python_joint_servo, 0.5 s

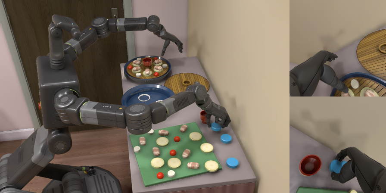R joints 108 45 -105 70 -108 59 -130, 683 -358 46, -1 0 -100, 95 -31 -1, 44, tips 15 17 125, 23 75 125, 6 76 125, -10 40 59, -21 40 54. L joints 112 35 -100 63 82 -62 32, 705 252 117, 0 0 -100, -100 0 0, 96, tips 15 12 123, 21 -106 124, 4 -106 125, -13 -107 122, -28 -104 102. Torso joints 200. Base. Camera 54 -1394 1063, 22 78 -58, 95 -31 -5
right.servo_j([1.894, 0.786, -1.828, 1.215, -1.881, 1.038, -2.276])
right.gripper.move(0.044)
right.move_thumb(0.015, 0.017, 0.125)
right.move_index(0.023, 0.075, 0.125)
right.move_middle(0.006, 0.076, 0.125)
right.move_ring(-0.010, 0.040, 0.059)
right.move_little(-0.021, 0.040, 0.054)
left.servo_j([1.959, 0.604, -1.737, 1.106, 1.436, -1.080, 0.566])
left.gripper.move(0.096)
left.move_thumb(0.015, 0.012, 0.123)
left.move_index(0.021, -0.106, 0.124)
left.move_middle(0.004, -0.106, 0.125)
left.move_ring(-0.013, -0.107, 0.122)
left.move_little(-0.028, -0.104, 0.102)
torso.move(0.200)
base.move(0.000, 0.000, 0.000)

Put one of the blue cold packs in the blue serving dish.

right.servo_j([1.924, 0.790, -1.821, 1.237, -1.874, 1.074, -2.275])
right.gripper.move(0.029)
right.move_thumb(0.016, 0.028, 0.123)
right.move_index(0.023, 0.069, 0.124)
right.move_middle(0.006, 0.070, 0.124)
right.move_ring(-0.010, 0.041, 0.056)
right.move_little(-0.021, 0.042, 0.052)
left.servo_j([1.960, 0.605, -1.737, 1.108, 1.436, -1.080, 0.567])
